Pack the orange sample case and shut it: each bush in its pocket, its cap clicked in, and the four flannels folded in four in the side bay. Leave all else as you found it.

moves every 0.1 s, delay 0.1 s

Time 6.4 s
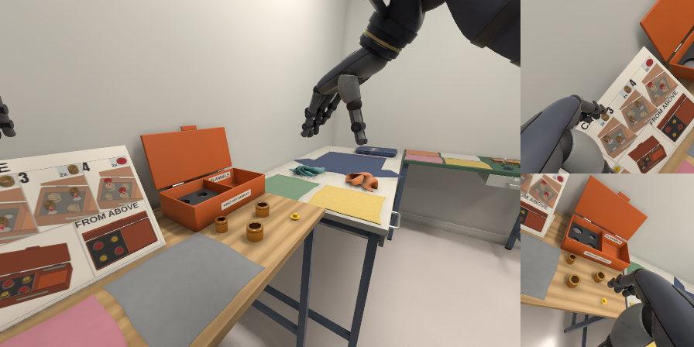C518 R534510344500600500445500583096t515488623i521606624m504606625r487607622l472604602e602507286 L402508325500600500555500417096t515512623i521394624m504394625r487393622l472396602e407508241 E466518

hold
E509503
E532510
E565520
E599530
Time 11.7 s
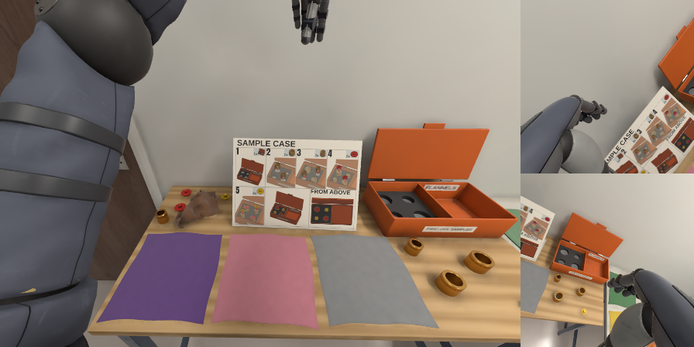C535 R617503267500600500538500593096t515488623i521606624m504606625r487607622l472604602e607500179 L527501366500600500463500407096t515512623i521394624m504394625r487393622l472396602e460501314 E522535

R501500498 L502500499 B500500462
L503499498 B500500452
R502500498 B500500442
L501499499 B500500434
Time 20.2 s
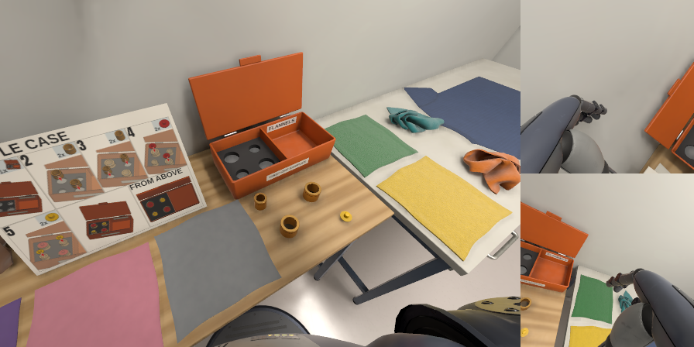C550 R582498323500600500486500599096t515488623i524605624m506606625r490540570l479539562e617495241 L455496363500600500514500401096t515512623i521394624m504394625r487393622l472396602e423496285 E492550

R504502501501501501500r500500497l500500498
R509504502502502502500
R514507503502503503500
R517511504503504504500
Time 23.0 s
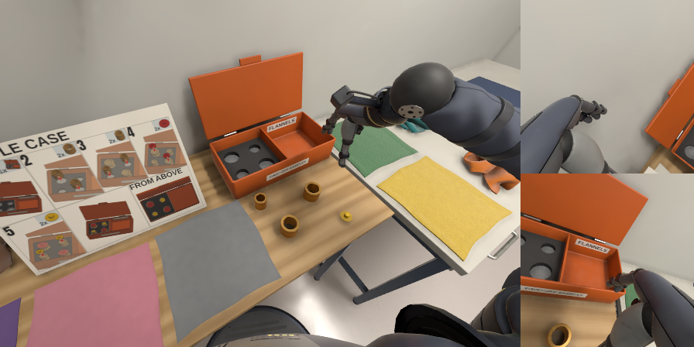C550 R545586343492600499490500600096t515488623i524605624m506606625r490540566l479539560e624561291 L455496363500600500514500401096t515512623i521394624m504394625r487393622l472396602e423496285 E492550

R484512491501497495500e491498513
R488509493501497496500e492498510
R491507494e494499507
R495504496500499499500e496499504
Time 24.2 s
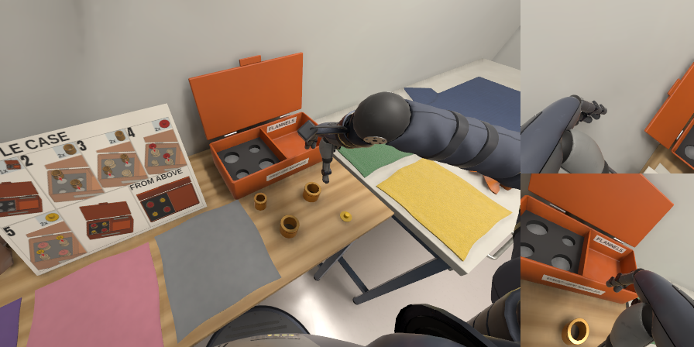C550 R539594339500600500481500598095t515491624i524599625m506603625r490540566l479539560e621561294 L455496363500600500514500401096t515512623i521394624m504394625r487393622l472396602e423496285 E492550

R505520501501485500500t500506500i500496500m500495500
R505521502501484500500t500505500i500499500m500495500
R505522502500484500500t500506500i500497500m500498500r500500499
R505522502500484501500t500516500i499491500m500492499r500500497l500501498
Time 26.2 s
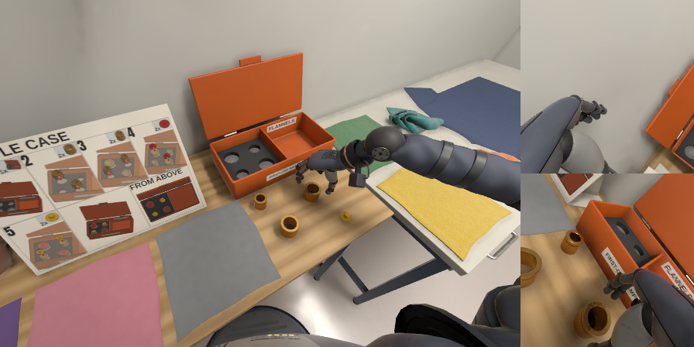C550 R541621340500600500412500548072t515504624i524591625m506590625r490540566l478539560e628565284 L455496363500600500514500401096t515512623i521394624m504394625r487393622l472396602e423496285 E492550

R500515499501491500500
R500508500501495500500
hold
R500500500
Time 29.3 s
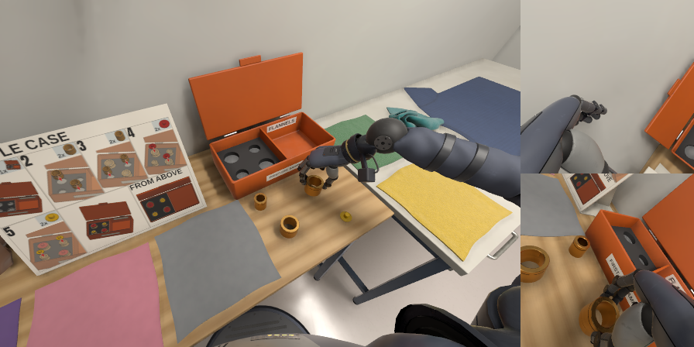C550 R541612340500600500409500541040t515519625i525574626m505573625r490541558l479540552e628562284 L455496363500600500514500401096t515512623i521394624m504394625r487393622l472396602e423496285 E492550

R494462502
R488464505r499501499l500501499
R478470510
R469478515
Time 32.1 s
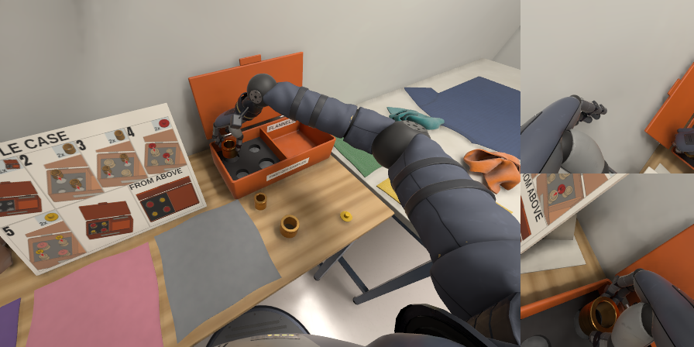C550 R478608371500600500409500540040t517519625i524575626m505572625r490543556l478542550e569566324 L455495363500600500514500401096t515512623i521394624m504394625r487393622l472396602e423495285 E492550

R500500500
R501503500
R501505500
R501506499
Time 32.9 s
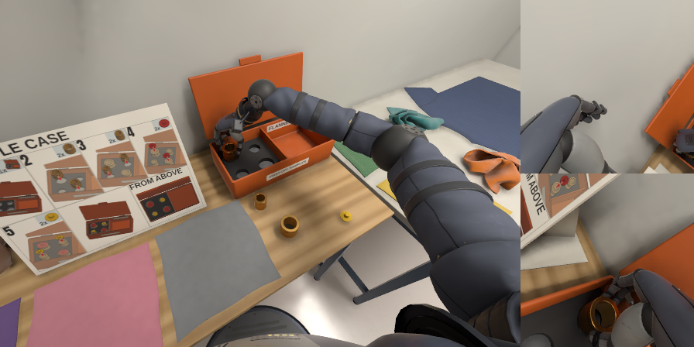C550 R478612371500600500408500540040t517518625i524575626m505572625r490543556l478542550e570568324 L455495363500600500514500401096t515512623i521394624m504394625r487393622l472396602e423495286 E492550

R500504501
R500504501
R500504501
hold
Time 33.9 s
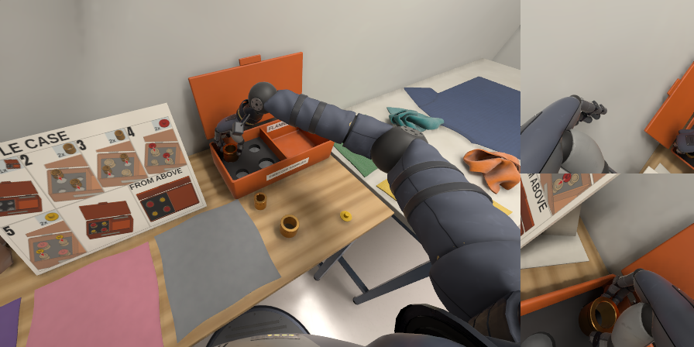C550 R478613371500600500408500540040t516518625i524574626m505572625r490543556l478542550e570569324 L455495363500600500514500401096t515512623i521394624m504394625r487393622l472396602e423495286 E492550

R500498502
Rt502544483
hold
R499498502
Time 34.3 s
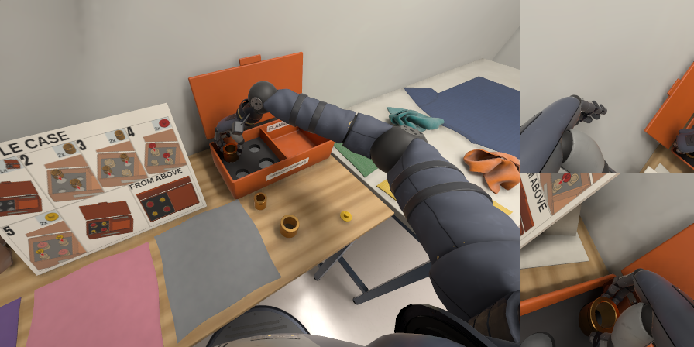C550 R478612371500600500408500540040t516518625i524574626m505572625r490543556l478542550e570569324 L455495363500600500514500401096t515512623i521394624m504394625r487393622l472396602e423495286 E492550

R499498503
hold
R499499503
hold
R499500503
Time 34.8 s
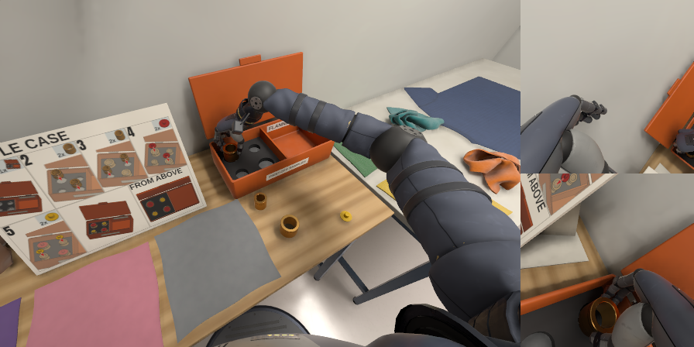C550 R478612371500600500408500540040t515518625i524574626m506572625r490543556l478542550e569569324 L455495363500600500514500401096t515512623i521394624m504394625r487393622l472396602e423495286 E492550

R499501502
R499502502
hold
R499503502
R499504502
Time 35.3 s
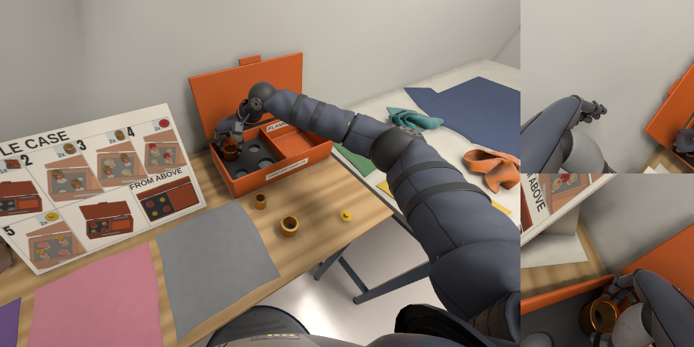C550 R478613372499600500408499540040t515518625i524574626m506571625r490543556l478542550e569569324 L455495363500600500514500401096t515512623i521394624m504394625r487393622l472396602e423496286 E492550

hold
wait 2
R499501503
R499500503
R499498503
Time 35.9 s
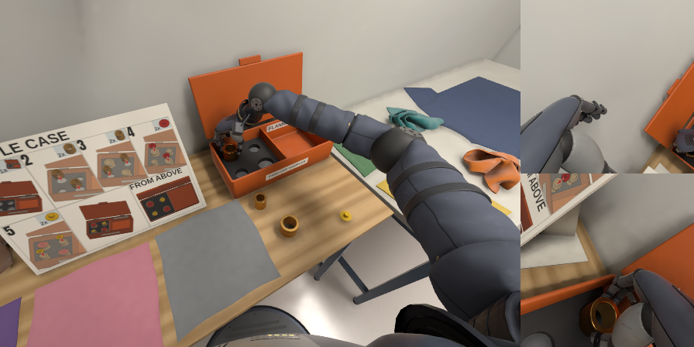C550 R478613372499600500408499540040t515518625i524574626m506571625r490543556l478542550e569569324 L455495363500600500514500401096t515512623i521394624m504394625r487393622l472396602e423496286 E492550

R499496502t503544483m500481493
R499494502
R499494502
R499496501
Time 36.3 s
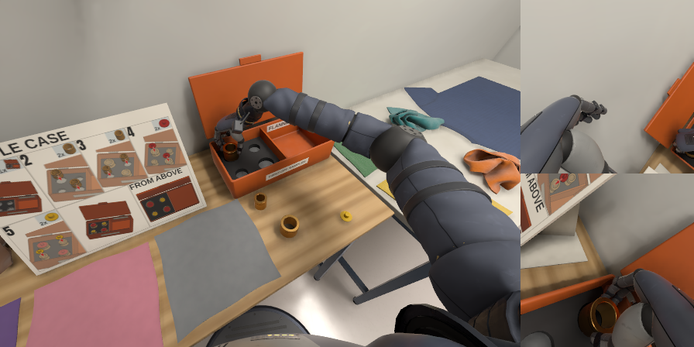C550 R478612371500600500408500540040t514518624i524574626m506572626r490543556l478542550e569568324 L455495363500600500514500401096t515512623i521394624m504394625r487393622l472396602e423495285 E492550

R499499500
R499500500
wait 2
R499500500500500500500
hold
R499501500
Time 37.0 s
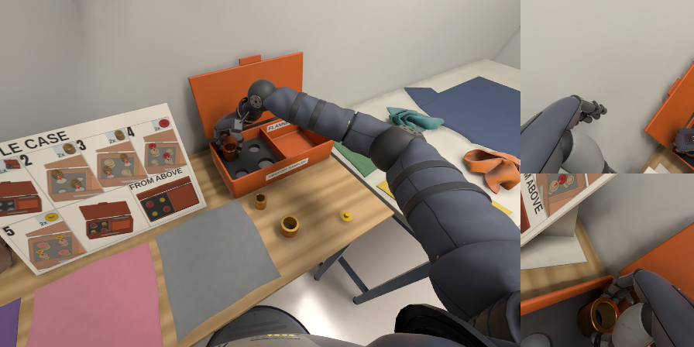C550 R478612372500600500409500540040t514518624i524574626m506572626r490543556l478542550e569569324 L455495363500600500514500401096t515512623i521394624m504394625r487393622l472396602e423495285 E492550

hold
R499502501
R499503501
R499503501
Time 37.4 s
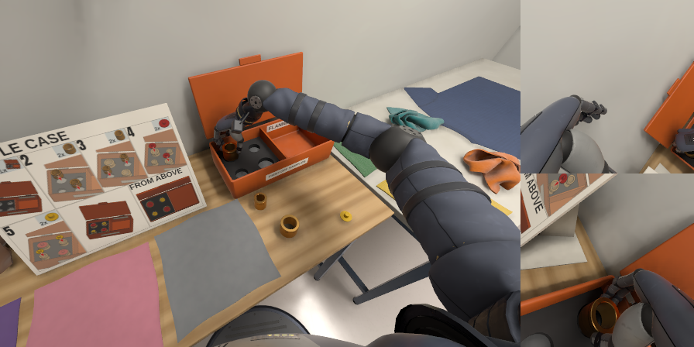C550 R477612372499600500408499540040t514518624i524573626m506572626r490543556l478542550e569569324 L455495363500600500514500401096t515512623i521394624m504394625r487393622l472396602e423495286 E492550

R499504501t505544483m500480492
R499504501
R499505501
hold
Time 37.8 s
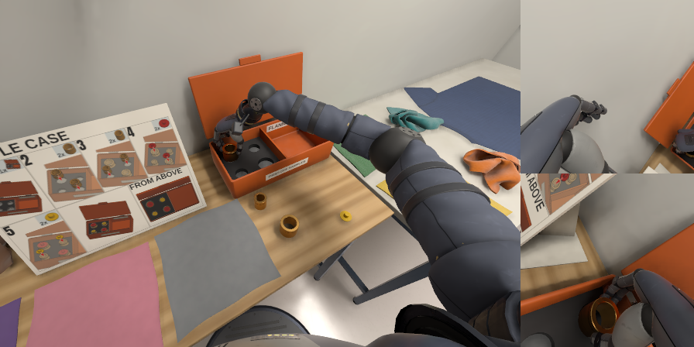C550 R477613372499600501408499540040t514518624i524573626m507572626r490543556l478542550e569570324 L455495363500600500514500401096t515512623i521394624m504394625r487393622l472396602e423495286 E492550

hold
R499501501
R499499501t506544483
hold
R499498502
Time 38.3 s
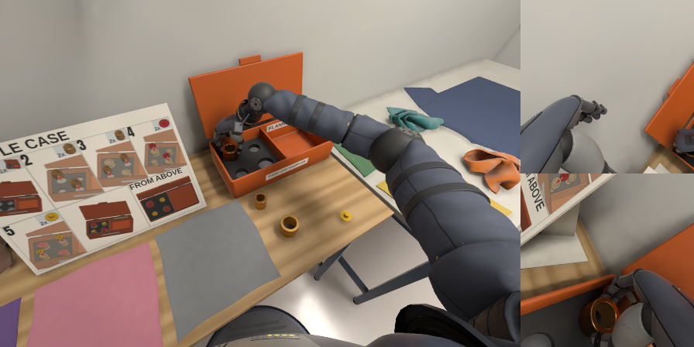C550 R478613372499600500408499540040t515517624i524573626m508572626r490543556l478542550e569569324 L455495363500600500514500401096t515512623i521394624m504394625r487393622l472396602e423495285 E492550

R500499502
hold
R500500502
R500501502
R500502502
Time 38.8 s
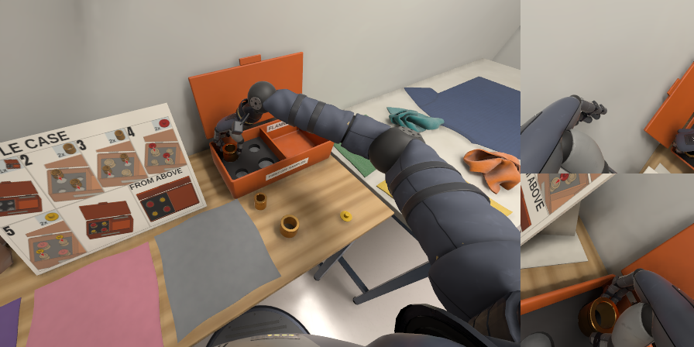C550 R478613372500600500408500540040t515517625i524573626m508572626r490543556l478542550e569569324 L455495363500600500514500401096t515512623i521394624m504394625r487393622l472396602e423495286 E492550

R500503502
R500504502t506545483
R500505502
hold
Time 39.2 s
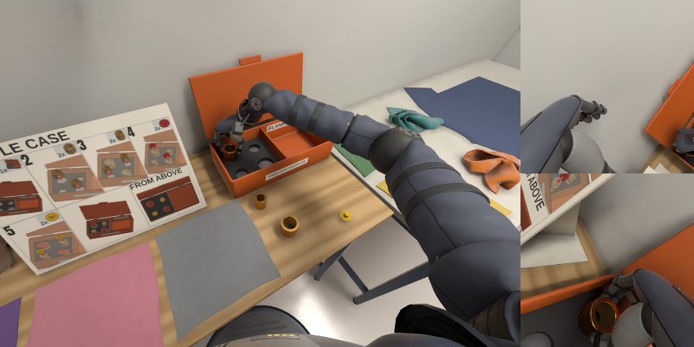C550 R477613372499600501408499540040t515517625i525573626m508572626r490543556l478542550e569570324 L455495363500600500514500401096t515512623i521394624m504394625r487393622l472396602e423496286 E492550

hold
R499502502
R500500502
R500497502e500494501
R500495502
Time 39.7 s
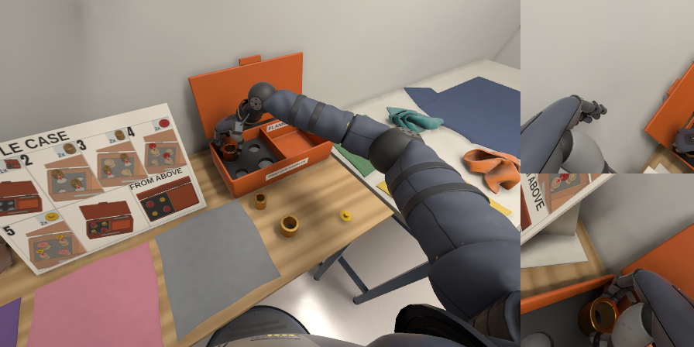C550 R478613372499600500408499540040t516517625i525573626m508572626r490543556l478542550e569569324 L455495363500600500514500401096t515512623i521394624m504394625r487393622l472396602e423495286 E492550

R499493502
R499494501501501499500
R499496500503500499500
R499499500504500498500
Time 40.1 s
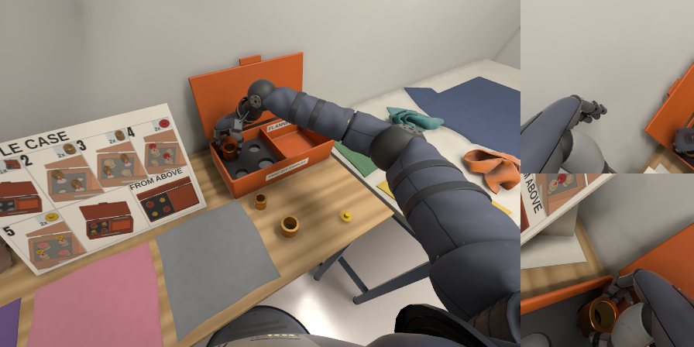C550 R478611372501600501408500540040t517517625i525573626m508572626r490543556l478542550e569568324 L455496363500600500514500401096t515512623i521394624m504394625r487393622l472396602e423496285 E492550

hold
R500500500
hold
hold
R499500500
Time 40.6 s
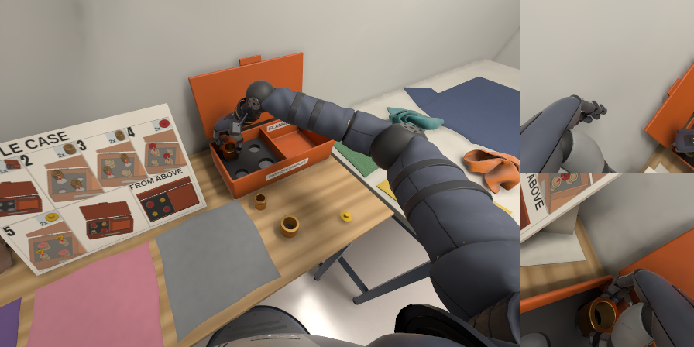C550 R478612372502600504408500540040t517517625i524573626m507572625r490543556l478542550e569568324 L455496363500600500514500401096t515512623i521394624m504394625r487393622l472396602e423496285 E492550

R499501500
hold
R499502500
R499502500
R500503500
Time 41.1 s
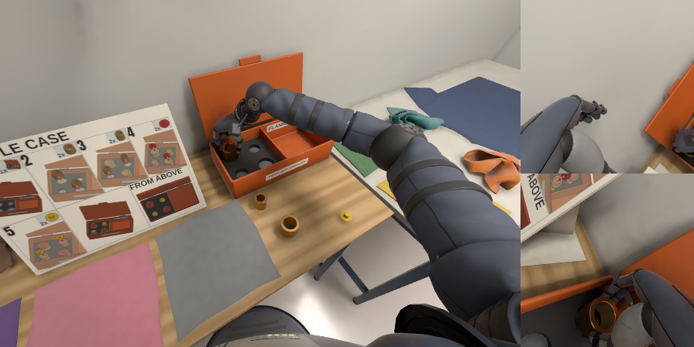C550 R477612372502600504408500540040t517517625i524573626m507571625r490543556l478542550e569568324 L455496363500600500514500401096t515512623i521394624m504394625r487393622l472396602e423496286 E492550

R500503500
R500503501500500499500
R499503501
hold
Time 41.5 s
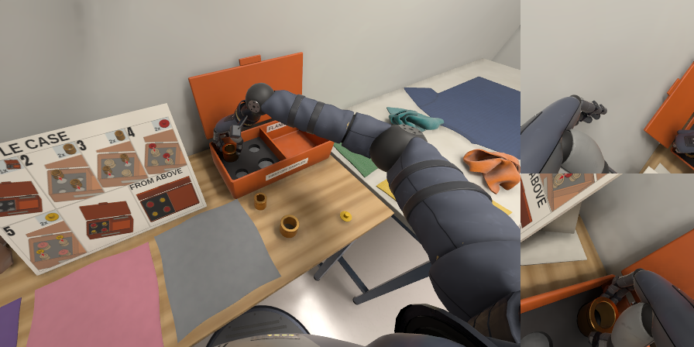C550 R477613372502600505408500540040t517517625i524573626m508571625r490543556l478542550e569568324 L455496363500600500514500401096t515512623i521394624m504394625r487393622l472396602e423496286 E492550

hold
hold
R500502501
R500503501
R499503502
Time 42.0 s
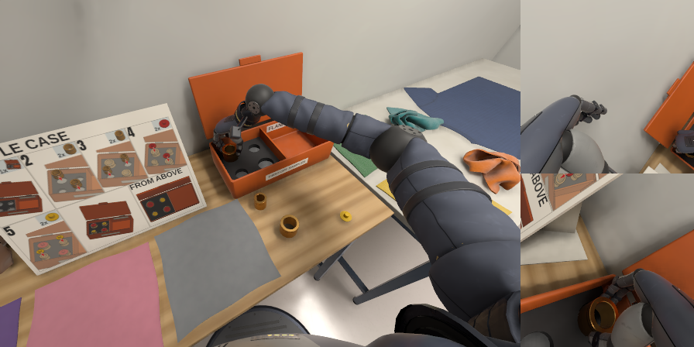C550 R477614372502600505408500540040t517517625i524573626m508571625r490543556l478542550e569569324 L455496363500600500514500401096t515512623i521394624m504394625r487393622l472396602e423496286 E492550

R499503502
hold
R499503502
R499503502
hold
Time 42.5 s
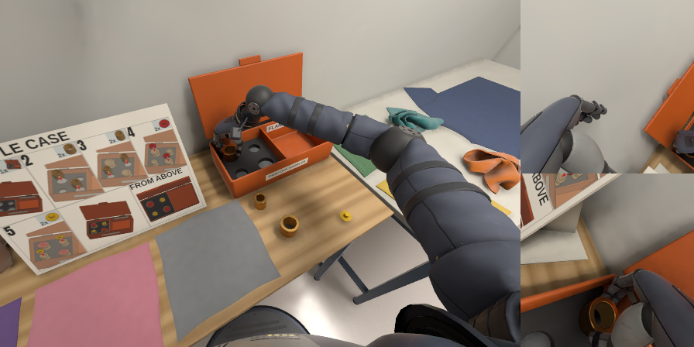C550 R477614372501600505408499540040t518517625i524573626m508571625r490543556l478542550e569569324 L455495363500600500514500401096t515512623i521394624m504394625r487393622l472396602e422496286 E492550

Rt502545483i496477493m498482493
hold
hold
R500504503
R500505503
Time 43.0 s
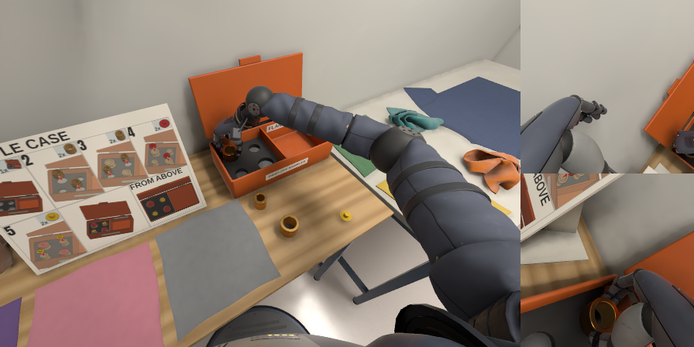C550 R477614372501600505408499539040t517517625i523574626m507571625r490543556l478542550e569569324 L455495363500600500514500401096t515512623i521394624m504394625r487393622l472396602e422496286 E492550

R500506503
R500507504
R500508504
R500508503
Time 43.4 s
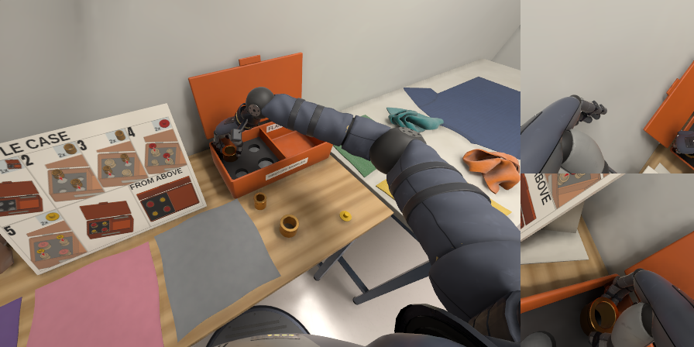C550 R477615372501600506408498539040t517517625i523574626m507571625r490543556l478542550e569570324 L455495363500600500514500401096t515512623i521394624m504394625r487393622l472396602e422496286 E492550

R500509503
R499509504
R500510504
R500510503
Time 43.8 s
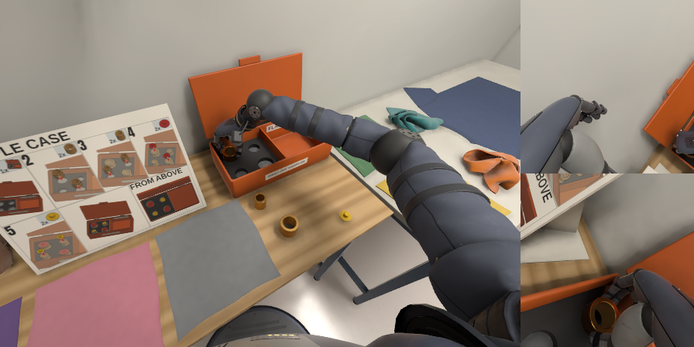C550 R477615372500600507408497539040t516517625i523574626m507571626r490543556l478542550e569571324 L455495363500600500514500401096t515512623i521394624m504394625r487393622l472396602e422496286 E492550

hold
R499509504
hold
Rt502545482i498477493m499481492
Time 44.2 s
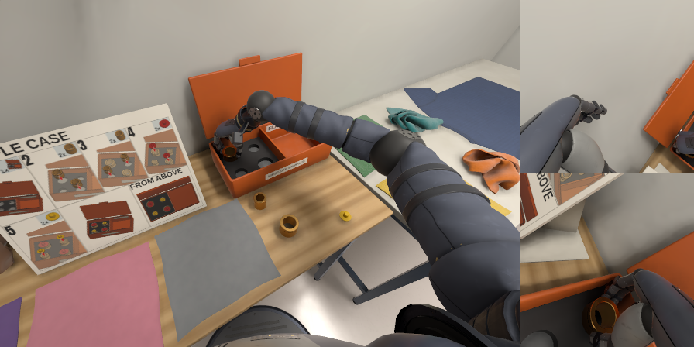C550 R477616372500600507408497539040t516517625i523574626m507571626r490543556l478542550e569571324 L455495363500600500514500401096t515512623i521394624m504394625r487393622l472396602e422496286 E492550

R500509503t501535490i499482496m499485495
R500508503t500512498i499494499m500495499
R500506503t501499500i499501500m500501500
R499505503t501498500i499502500m500502500
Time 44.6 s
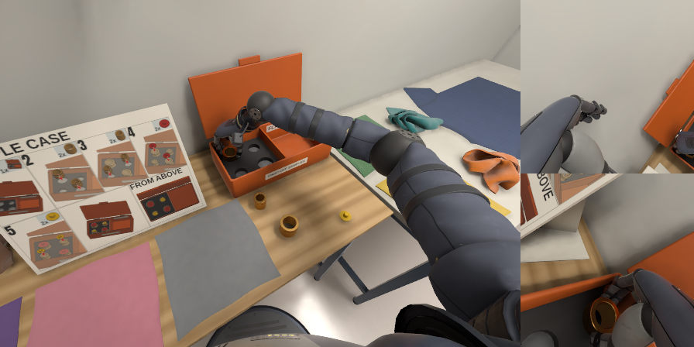C550 R477616372499600507408497539042t515517625i524574626m507572626r490543556l478542550e570571324 L455495363500600500514500401096t515512623i521394624m504394625r487393622l472396602e422496286 E492550

R499504503t500497500i499503500m499503499
R499502502t500497500i500504500m499505499
Rt500490499i500511499m499514498r500500503l500498504
R498501502t500493500m498515498r500499503l500499503
